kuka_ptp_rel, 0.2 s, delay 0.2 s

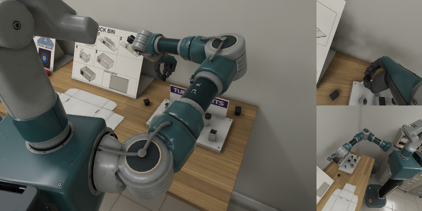R joints 104 28 -108 91 -116 84 -78, 636 -97 1013, 1 0 -100, 81 -59 0, 13, tips 15 30 124, 24 57 126, 6 60 125, -10 42 56, -22 41 51. Torso joints 702. Base. Camera -167 -248 1567, 73 17 -66, 19 -98 -4

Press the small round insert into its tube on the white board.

PTP_REL {A1 -1.90, A2 2.39, A3 -1.60, A4 5.08, A5 -3.07, A6 -0.18, A7 3.84}
GRIP(0.0)
SET_thumb({thumb_x 0.3, thumb_y 1.2, thumb_z -0.6})
SET_index({index_x -0.9, index_y -0.5, index_z 0.5})
SET_middle({middle_x 0.2, middle_y -1.0, middle_z -0.5})
